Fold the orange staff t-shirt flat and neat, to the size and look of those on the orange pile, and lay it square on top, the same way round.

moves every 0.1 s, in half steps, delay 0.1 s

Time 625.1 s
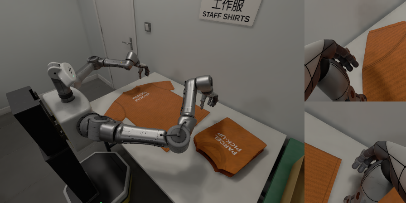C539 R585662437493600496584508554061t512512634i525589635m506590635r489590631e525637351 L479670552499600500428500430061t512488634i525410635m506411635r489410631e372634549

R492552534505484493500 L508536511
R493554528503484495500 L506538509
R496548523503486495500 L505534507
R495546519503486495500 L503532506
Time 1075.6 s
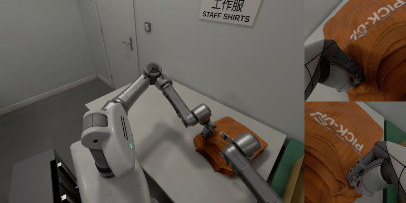C539 R603680349485598491584518551000t519551631i527555636m506543632r489551631e600641252 L576684391485598491416483449000t519448632i527443637m506457631r489449632e496602437

R493498495t503527484 L493500495t504469481
R491500495t503527484 L493500495t504469481
R491500495t503527484 L491500495t504469481
R493498497t503527484 L491500497t504469481
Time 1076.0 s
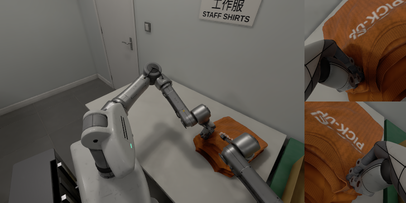C539 R601681348485598491584518551000t519551631i527555636m506543632r489551631e600641252 L576684390485598491416483449000t519448632i527443637m506457631r489449632e496602437

R493498497t503527484 L491502497t504469481
R493500497t503527484 L491502497t504469481
R493500497t503527484 L491502495t504469481
R493498495t503527484 L493502495t504469481
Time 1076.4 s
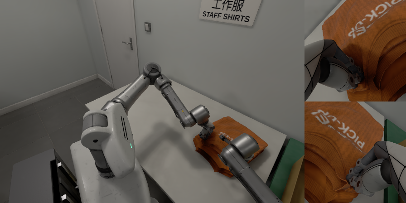C539 R600681347485598491584518551000t519551631i527555636m506543632r489551631e600641251 L574685390485598491416483449000t519448632i527443637m506457631r489449632e496602438

R491498495t503527484 L493502495t504469481
R491498497t503527484 L491500495t504469481
R491500497t503527484 L491500497t504469481
R493498497t503527484 L493500497t504469481
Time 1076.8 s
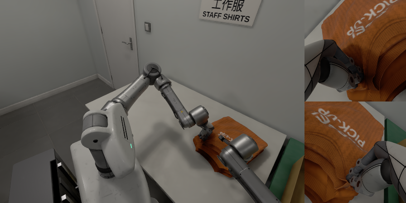C539 R599681347485598491584518551000t519551631i527555636m506543632r489551631e600642251 L573685389485598491416483449000t519448632i527443637m506457631r489449632e496602438

R495498497t503527484 L493500497t504469481
Rt503527484 Lt504469481
Rt503527484 Lt504469481
Rt503527484 Lt504469481
Rt503527484 Lt504469481
Rt503527484 Lt504469481
Rt503527484 Lt504469481
R498502500t503527484 L498500500t504469481
R498506500t503527484 Lt504469481
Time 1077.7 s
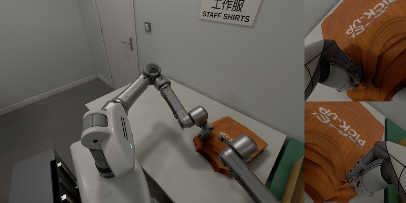C539 R599681346485598491584518551000t519551631i527555636m506543632r489551631e600642251 L572685388485598491416482449000t519448632i527443637m506457631r489449632e495602438

R498508500t503527484 L498502498t504469481
R500506500t503527484 L498502498t504469481
R500506502t503527484 Lt504469481
R500506502t503527484 Lt504469481
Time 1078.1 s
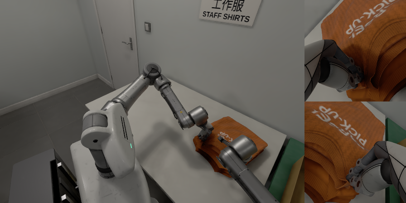C539 R599682347485598491584518551000t519551631i527555636m506543632r489551631e600643251 L572685388485598491416483449000t519448632i527443637m506457631r489449632e496603438

R500504500t503527484 L498502498t504469481
Rt503527484 Lt504469481
R498500498t503527484 L496502499t504469481
Rt503527484 L496502501t504469481
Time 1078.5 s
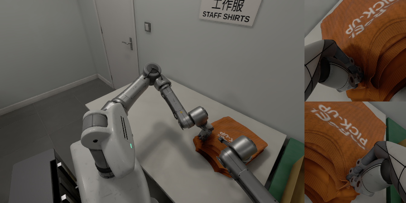C539 R599683347485598491584518551000t519551631i527555636m506543631r489551631e600643251 L573686388485598491416483449000t519448632i527443637m506457631r489449632e496603438

R496502499t503527484 Lt504469481
R494502499t503527484 L496502499t504469481
R493500497t503527484 L495502497t504469481
R493498495t503527484 L493502497t504469481
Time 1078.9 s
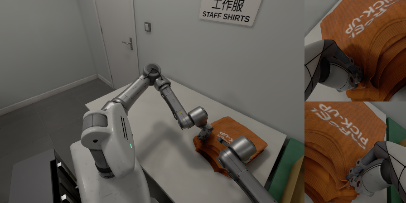C539 R599684347485598491584518551000t519551631i527555636m506543631r489551631e600644251 L572686388485598491416483449000t519448632i527443637m506457631r489449632e496603438

R493500495t503527484 L493500497t504469481
R491500495t503527484 L493500497t504469481
R491500495t503527484 L493502497t504469481
R491500497t503527484 L493502497t504469481
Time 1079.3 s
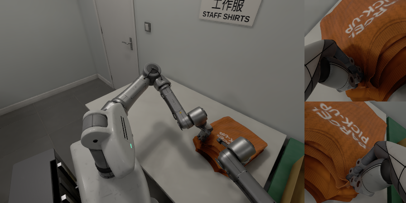C539 R598684346485598491584517551000t519551631i527555636m506543631r489551631e600644250 L572686388485598491416483449000t519448632i527443637m506457631r489449632e495603438

R493500497t503527484 L493502497t504469481
R493500495t503527484 L493500497t504469481
R491500495t503527484 L493502497t504469481
R491500495t503527484 L493502497t504469481
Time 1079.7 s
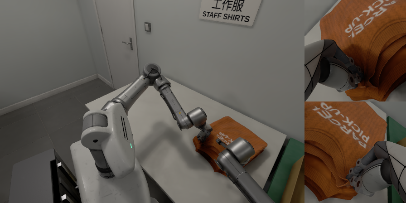C539 R597684345485598491584517551000t519551631i527555636m506543631r489551631e599644249 L571687387485598491416483449000t519448632i527443637m506457631r489449632e495603438

R491500497t503527484 L493502497t504469481
R493498497t503527484 L493500497t504469481
R493500497t503527484 L493500497t504469481
R491500495t503527484 L493502497t504469481
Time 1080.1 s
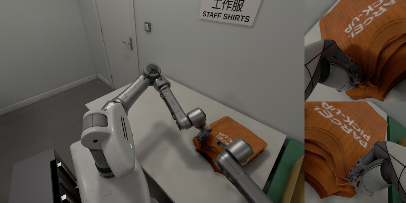C539 R595685345485598491584517551000t519551631i527555636m506543631r489551631e599644249 L570687387485598491416483449000t519448632i527443637m506457631r489449632e495604438

Rt503527484 Lt504469481
Rt503527484 Lt504469481
Rt503527484 Lt504469481
Rt503527484 Lt504469481
Rt503527484 Lt504469481
Rt503527484 Lt504469481
Rt503527484 Lt504469481
Rt503527484 Lt504469481
Rt503527484 Lt504469481
Rt503527484 Lt504469481
Rt503527484 Lt504469481
Rt503527484 Lt504469481
Rt503527484 Lt504469481
Rt503527484 Lt504469481
Rt503527484 Lt504469481
Rt503527484 Lt504469481
Rt503527484 Lt504469481
Rt503527484 Lt504469481
Rt503527484 Lt504469481
Rt503527484 Lt504469481
Rt503527484 Lt504469481
Rt503527484 Lt504469481
Rt503527484 Lt504469481
Rt503527484 Lt504469481
Rt503527484 Lt504469481
Rt503527484 Lt504469481
Rt503527484 Lt504469481
Rt503527484 Lt504469481
Rt503527484 Lt504469481
Rt503527484 Lt504469481
Rt503527484 Lt504469481
Rt503527484 Lt504469481
Rt503527484 Lt504469481
Rt503527484 Lt504469481
Rt503527484 Lt504469481
Rt503527484 Lt504469481
Rt503527484 Lt504469481
Rt503527484 Lt504469481
Rt503527484 Lt504469481
Rt503527484 Lt504469481
Rt503527484 Lt504469481
Rt503527484 Lt504469481
Rt503527484 Lt504469481
Rt503527484 Lt504469481
Rt503527484 Lt504469481
Rt503527484 Lt504469481
Rt503527484 Lt504469481
Rt503527484 Lt504469481
R498496498t503527484 L496500499t504469481
R498490498t503527484 L496494499t504469481
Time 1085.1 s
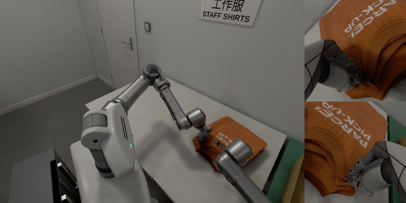C539 R595685344485598491584518551000t519551631i527555636m506543631r489551631e599645249 L570687387485598491416483449000t519448632i527443637m506457631r489449632e495604439

R498484498t503527484 L498488498t504469481
R498480500t503527484 L498482498t504469481
R498478500t503527484 L498478500t504469481
R498474500t503527484 L498474500t504469481
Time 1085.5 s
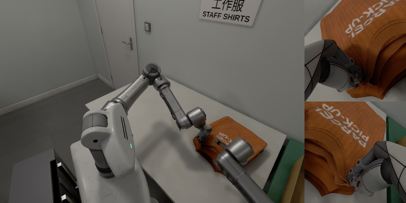C539 R595682344485598491584518551000t519551631i527555636m506543631r489551631e600643249 L570685386485598491416482449000t519448632i527443637m506457631r489449632e495602438

R498470498t503527484 L498470500t504469481
R498466500t503527484 L498466498t504469481
R498466500t503527484 L498464498t504469481
R498464500t503527484 L500462500t504469481
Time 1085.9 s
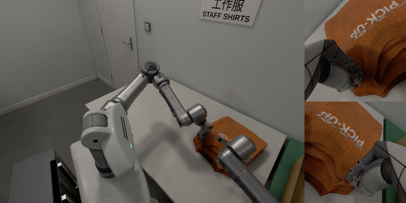C539 R595677344485598491584518551000t519551631i527555636m506543631r489551631e600640249 L570679387485598491416482449000t519448632i527443637m506457631r489449632e493599438

R500462500498500502500t503527484i493478488m500501498r500504500 L502460502498500502500t499501501i497506498m500490504r500496500
R507460505497500505500t506525485i493479489 L505460505495500505500e495470493
R512460510495500507500t504518490i495483492m500503500 L510458509495500507500t499502501i498505498e498470490
R518458513495500509500t502509495i497487494m500504502 L518456511495500509500t500498499i498507497
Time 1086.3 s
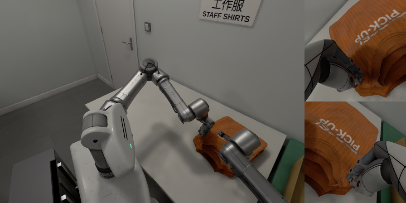C539 R595669344483598490584519551000t519552630i526557636m506545630r489554631e601635251 L570672387483598490416480449000t519450633i526442637m506454632r489446631e492594438

R523460514495500509500t500500498i500490496m500506503 L522456512495500509500t501497498i498508497m500495502
R527458518497500507500t499493501i506494499m501508504 L527454516495500507500t501494496i498510496m500497501
R530460521497500507500t498490502i500498500 L530456519495500507500t501495497i498510496
R530460521497500507500 L530458521497500507500t500501500i499506498m500495503
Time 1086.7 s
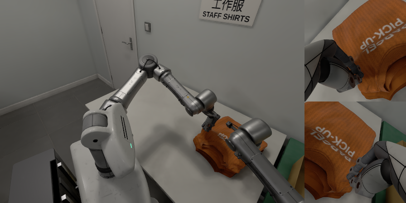C539 R600661347478597487582526550000t519549630i527557636m506548632r489555631e602630255 L575663390477596486418473450000t519449632i526442637m506452632r489445632e492589435

R530464521497500505500m500505503 L530460519497500507500t499503501i499504499
R530466521497500505500 L527462518497500505500i499503499
R530468519497500505500 L527466518497500505500
R525472518t502508497i499494498m500498499 L523470516
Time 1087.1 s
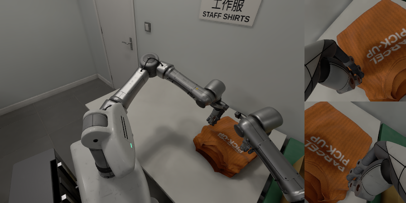C539 R606654352473595484581531550000t517542631i526555636m506553635r489555631e602625262 L581655394473595483419468451000t519451632i527442637m506451632r489445632e495587433

R518478513498500502500t505523490i497486493m500494496 L518476511498500502500t500503500
R509488507t507533482i495480489m499490494 L509486507m500495502
Rt505526487i495485492m499493496
Rt503514493i495490495m500497498 L498498500
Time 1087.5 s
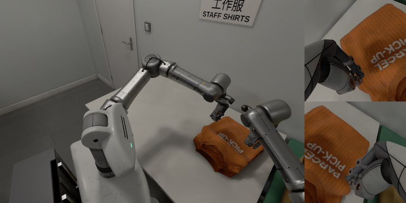C539 R611650355471594483580534549000t519549629i528552635m506550633r489555631e602622266 L585650396471594482420465451000t518451632i527442636m506451633r489445632e497586431

Rt501504498i499491497m501503502
Rt499496500i502495499m501505503 L496498501
Rt498489502i499500500m501506503 L493498509501504496500m500497502
Ri499500500m501505503 L489498518503510493500e482502513
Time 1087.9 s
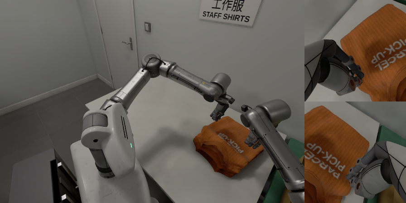C539 R611650355471594483580534549000t519549629i527556636m506548632r489555631e602622266 L585650396471594482420466451000t518452632i526443636m506448633r489445632e497586431

L486500523503512491500e475502519
Rt500498501i500499500m500501501 L484500525502514489500
Rt503516495i498490496m500496498 L484500527502514489500
Rt506530487i495482491m499492495 L483502529502516489500
